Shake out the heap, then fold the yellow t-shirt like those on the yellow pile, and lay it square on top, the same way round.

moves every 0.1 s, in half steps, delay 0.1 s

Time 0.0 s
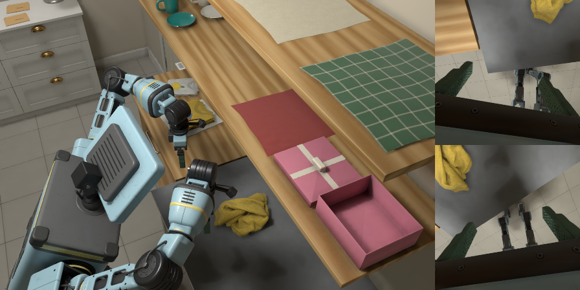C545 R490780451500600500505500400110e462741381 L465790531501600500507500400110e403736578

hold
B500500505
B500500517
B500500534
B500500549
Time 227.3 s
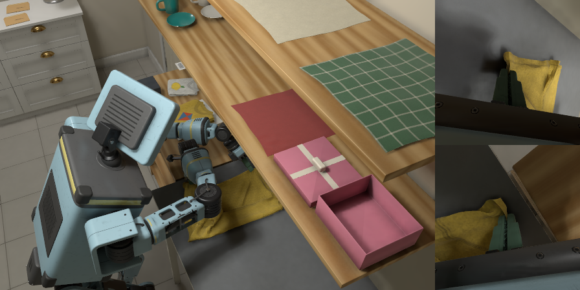C545 R467858552500600501496499600003e489793479 L534854567555574463524443421002e427817596

R498466502504496501500 L500492498502500500500
R500464496506494501500 L502488498504500501500
R501464490508492503500 L503484496504500501500
R503464488508490503500 L503484494506498501500
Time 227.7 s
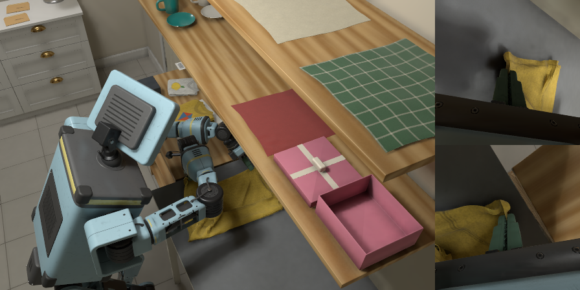C545 R467850552498600505492495600003e491790477 L535852566555576465524445420002e428816596

R504464485508490503500 L503486492506498501500
R505462479508488503500 L503484490506498501500
R509462473508488503500 L504484487506498501500
R508464471510488503500e523482455 L506484485506498501500
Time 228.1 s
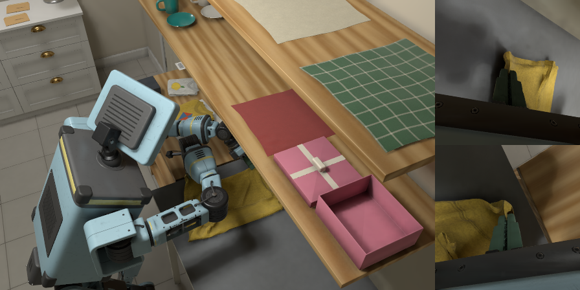C545 R468843549496599510486489598003e495788470 L535849565555577469526449418002e429814595

R510464470510488503500 L506484485506498501500
R510470470508490503500 L506486485506498501500
R510478469508492503500 L506490483506500501500
R512480466508492501500 L508492483506500501500
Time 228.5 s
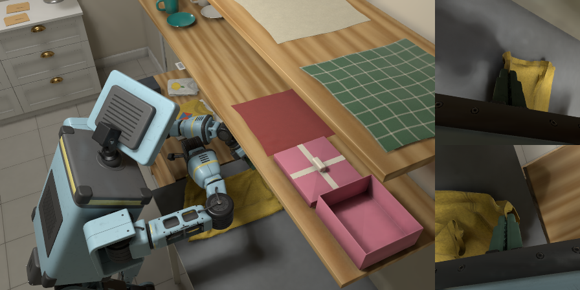C545 R470835542492598518477481596003e500785461 L537845561555580474528453416002e432811594

R512480466508490501500 L508492485506498501500
R512480468508490501500 L506492485506498501500
R512482468506492501500 L506492485
R512486466506492501500 L508494483504498500500
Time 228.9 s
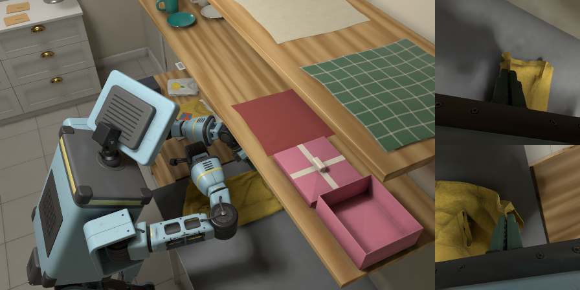C545 R473830535490597523471475592003e503785451 L538843558554581478529457414002e435809591

R512490464508492501500 L508496481506498501500
R514494464508492501500 L508496481506498501500
R514492464508492501500 L508496483504498501500
R514492464508490501500e503500445 L508498483504500501500
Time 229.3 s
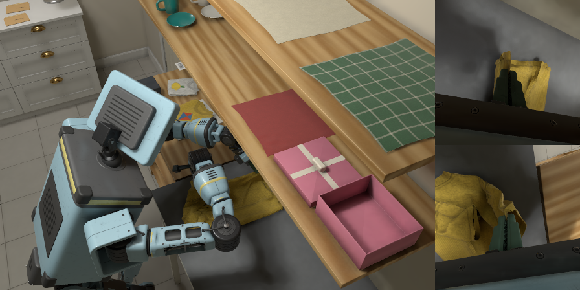C545 R475828528488595527467470589003e505786440 L540842554554582481530460413002e437808588

R514494464508490501500 L508498483506500501500
R514498464504492500500 L508500481506498499500
R516502464502492498500 L508502481504498500500
R516504466502492498500 L508502483504498501500
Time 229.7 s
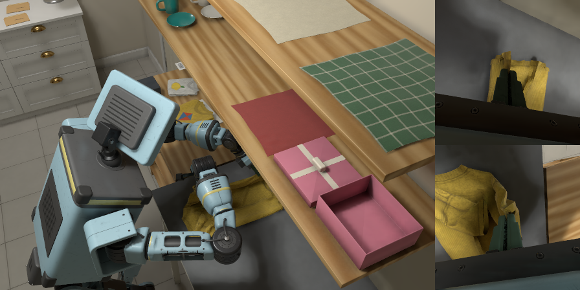C545 R478827519486594531460466585003e505786429 L542842550554583485531464412002e440806584

R516504466502492498500 L508502483506498501500
R516504466500492498500 L508502481506498501500
R516506464500492496500 L508502481506500501500
R517512460501490496500 L510506481506498501500
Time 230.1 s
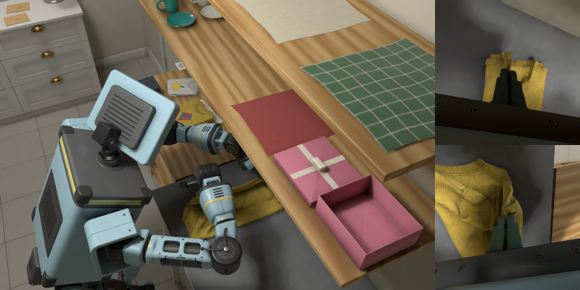C545 R482828512486594531455466582003e505788421 L544842546553584489532468411002e442805580

R521520455501488496500 L509510479506498501500
R520524453501488496500 L511512474508498501500
R521524455501488496500e486508451 L511512476508498501500
R519530461501488496500e486506455 L509514479508498501500
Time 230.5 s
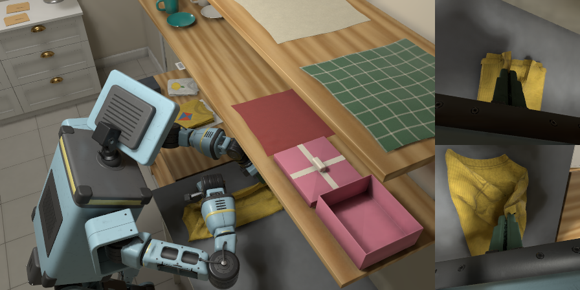C545 R486832502486594531447466578003e503790410 L546845541553585494534473410002e445804574

R516534466501488496500 L506516483506498503500
R514538468501488496500 L506518485506498503500
R512538470501486496500 L506518485508498501500
R509540479501488496500 L505520489508498501500
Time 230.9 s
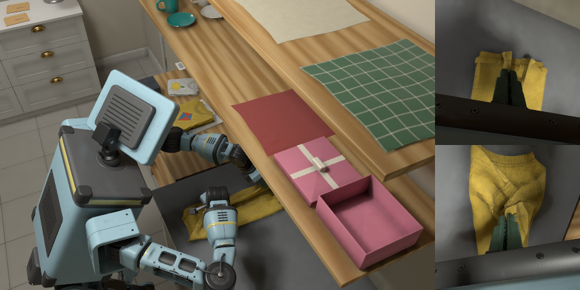C545 R490840495486594531439467572003e500793402 L548848538551586499535478409002e448804568

R506542487501488496500 L503520492508498501500
R507542489501488496500 L503520496508498501500
R505538489501488496500 L501520496506498501500
R501524494 L502512498504498501500
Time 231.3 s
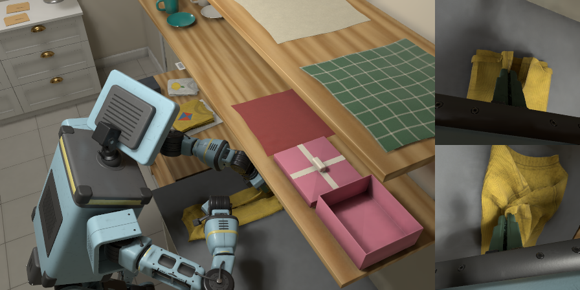C545 R491849492486594531431468565003e498796398 L548852536550586505537484408002e449804562

R500508500502498498500
R500502500
hold
R500500500
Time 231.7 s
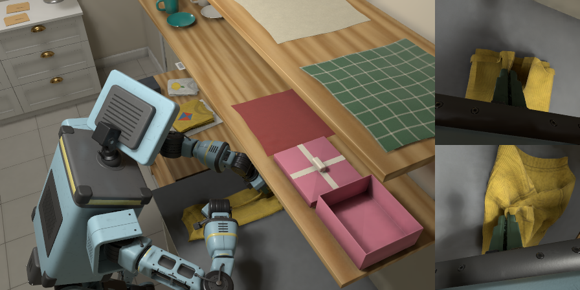C545 R491851491486594532430468564003e497798397 L549853536550586506537485408002e449804561

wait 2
R506502499500498500500 L498502502
R510504497500494498500 L497504504
R512504497500492498500 L497506506
R511504495500494498500 L497506506
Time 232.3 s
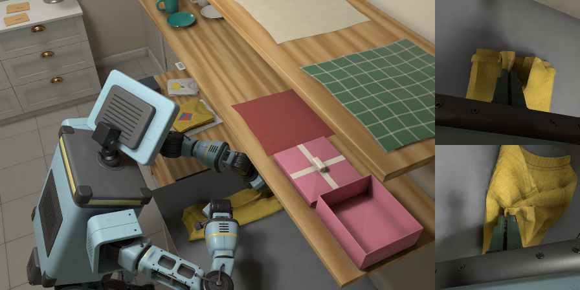C545 R492851491486594531428468562003e497798397 L548854536550586506537485408002e449805561

R511504495502494498500 L497506506
R512504497502492498500 L497504506
R512504497500492498500 L497504506
R512504497500494498500 L497506504e499498510
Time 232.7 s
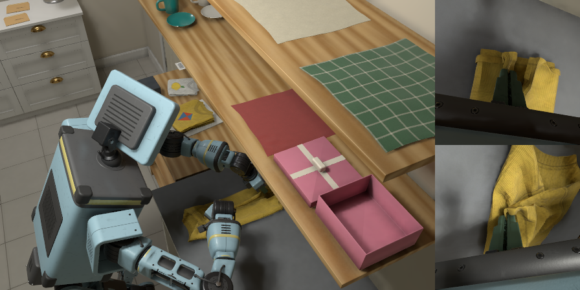C545 R495852490485594531425469558003e497798396 L548854538550586506537485408002e448805563

L497504504
hold
R500500500
hold
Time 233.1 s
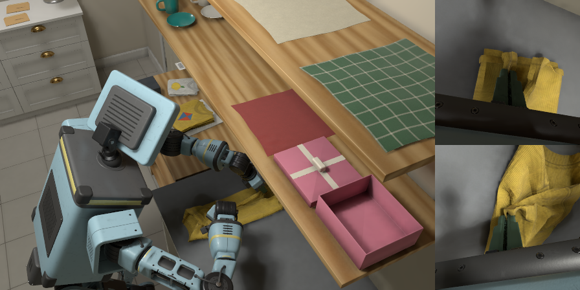C545 R496853490485594531423470556003e497798396 L547855538550586506537485408002e448805565

hold
hold
R500500500500500500518 L500500500500500500518
hold
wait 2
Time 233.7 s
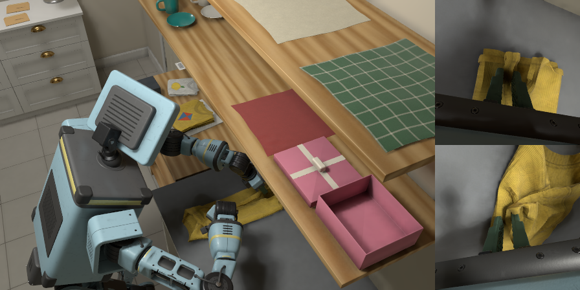C545 R496853490485594531423470556021e497799396 L547855538550586506537485408020e448805565

hold
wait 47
R503474494500500500503e499484492 L494472497500500500503
R506448487500500500505e499470488 L487444494500500500505
R506436485e499466488 L483430494
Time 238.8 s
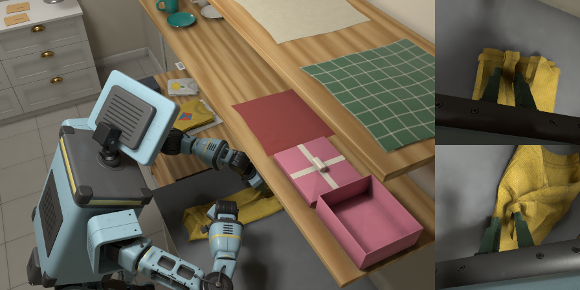C545 R497849489486594531423470556026e497797395 L546851538550586506537485408025e448805566

R504442485500502500500 L479440496500502502500
R500464486497514504500 L469460496500512502500
R494486485493526509503 L459482493502522504503
R492496487491532511500 L451496494502528504500
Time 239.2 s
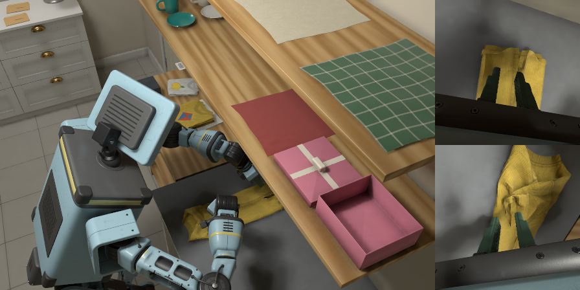C545 R497839485486594530428469562029e496792393 L540840537550587504532486406028e447800572

R492496487491534511500 L449496492502528504500
R492496487493534511500 L449498492502528504500
R490496487493534511503 L451496492502528504503
R490498485492534513500 L451496494503528506500e482496536
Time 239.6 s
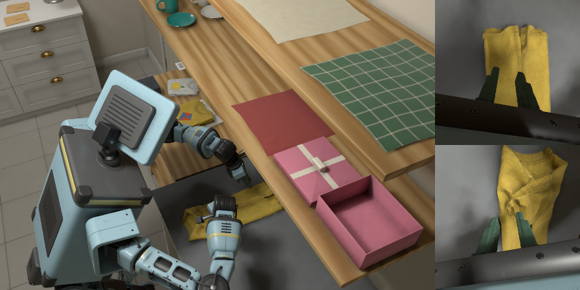C545 R496838482486595528449468580032e495791391 L530840535547588495512488401031e443803582

R490498487491534511500 L451494494503528506500
R492496487491534511500 L451494492504528503500
R492496487491534511504 L451496492502526504504
R490496485493534511500e492490487 L451498492502526504500
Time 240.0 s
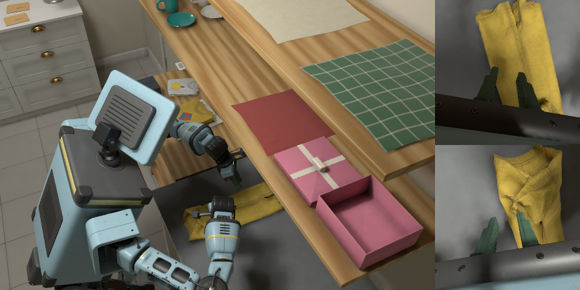C545 R494838480485595526474471592036e494790389 L519838533543590488492491401035e438802589

R490498487493534511500e495486491 L449496494502528504500
R490496487491534511500e495494489 L449496492503528506500
R490496485491534511503e495498495 L449496494503528506503
R492496487491534511500 L451492494502528504500
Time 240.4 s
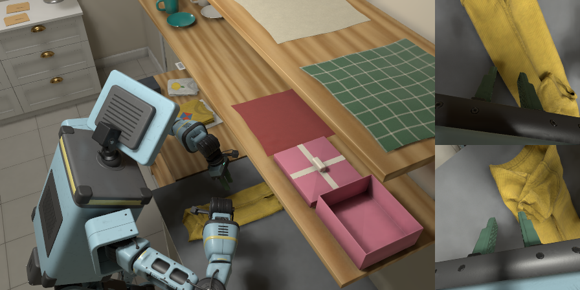C545 R492837477484596525497475597036e493789387 L509838532538591483475492404035e434803594

R490498487491534511500 L449498492502528504500
R490496487493534511500 L449494494504528503500
R490496485493534511503 L449496494505528505503
R490496485491532511500 L449496494503528506500
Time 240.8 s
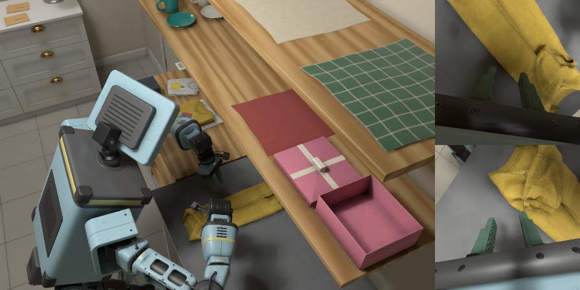C545 R490836474482596523528482594042e492788385 L497836530530593477453494412041e431803599

R490496487491534511500 L449496492502528504500
R490498487493534511500 L449496494502528504500e488492516
R490496487493534511504 L449496494503528506504
R490496487492534513500 L447496494503528506500
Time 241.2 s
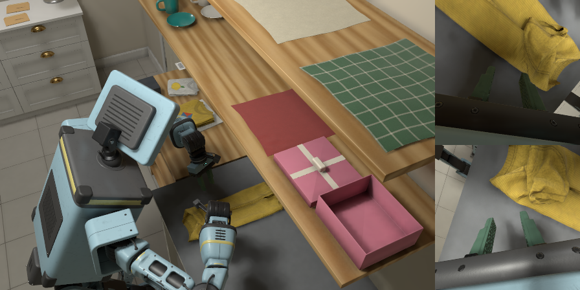C545 R488835471480595523552491585046e490788382 L486835528522594474436494424045e428802602

R492496487492534513500 L447496494502526504500
R490496487491534511500 L449496494502526504500
R490496487491534511503e490490485 L449494494504528503503
R490496487493534511500 L449494496504528503500
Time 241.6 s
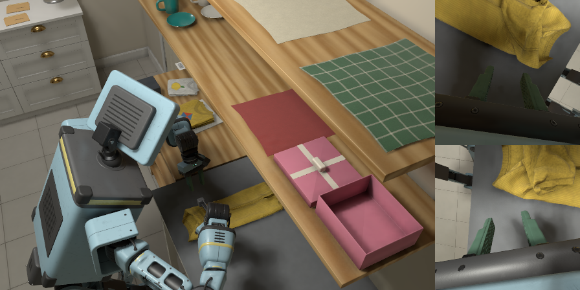C545 R486834468478595522570500572046e488787380 L476835527515595472423493436045e426801605

R490496487493534511500 L447496496503528506500
R490498487491532511500 L447498496503528506500
R493496489491532511500 L451496496502526504500
R495498493495520507500 L471496497502516502500
